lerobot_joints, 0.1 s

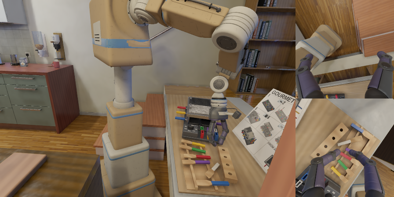R joints 62 62 -104 97 -67 -27 -55, 239 -495 128, -11 -27 -96, -99 -1 11, 21, tips 0 -19 146, 0 18 146. L joints 68 91 -123 136 -44 -36 -13, 106 415 179, 1 0 -100, 67 75 1, 126, tips 0 90 136, 0 -90 137. Torso joints 750. Base. Camera -264 -846 515, 42 84 -35, 90 -44 3
{"right_j1.pos": 62.1, "right_j2.pos": 62.5, "right_j3.pos": -104.1, "right_j4.pos": 97.3, "right_j5.pos": -67.3, "right_j6.pos": -27.1, "right_j7.pos": -55.1, "right_grip.pos": 17, "right_thumb_x.pos": 0.0, "right_thumb_y.pos": -19.2, "right_thumb_z.pos": 145.8, "right_index_x.pos": 0.0, "right_index_y.pos": 18.4, "right_index_z.pos": 146.3, "left_j1.pos": 67.9, "left_j2.pos": 91.1, "left_j3.pos": -123.5, "left_j4.pos": 136.2, "left_j5.pos": -44.1, "left_j6.pos": -36.5, "left_j7.pos": -12.7, "left_grip.pos": 100, "left_thumb_x.pos": 0.0, "left_thumb_y.pos": 89.9, "left_thumb_z.pos": 136.0, "left_index_x.pos": 0.0, "left_index_y.pos": -89.5, "left_index_z.pos": 136.7, "t1.pos": 750.1, "forward.pos": 0.0, "left.pos": 0.0, "turn_left.pos": 0.0}

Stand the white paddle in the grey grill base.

{"right_j1.pos": 61.0, "right_j2.pos": 61.9, "right_j3.pos": -102.4, "right_j4.pos": 91.3, "right_j5.pos": -67.1, "right_j6.pos": -20.6, "right_j7.pos": -51.2, "right_grip.pos": 17, "right_thumb_x.pos": 0.0, "right_thumb_y.pos": -18.8, "right_thumb_z.pos": 146.2, "right_index_x.pos": 0.0, "right_index_y.pos": 18.2, "right_index_z.pos": 146.5, "left_j1.pos": 67.9, "left_j2.pos": 91.1, "left_j3.pos": -123.5, "left_j4.pos": 136.2, "left_j5.pos": -44.1, "left_j6.pos": -36.5, "left_j7.pos": -12.6, "left_grip.pos": 100, "left_thumb_x.pos": 0.0, "left_thumb_y.pos": 90.0, "left_thumb_z.pos": 135.5, "left_index_x.pos": 0.0, "left_index_y.pos": -89.2, "left_index_z.pos": 136.4, "t1.pos": 750.1, "forward.pos": 0.0, "left.pos": 0.0, "turn_left.pos": 0.0}
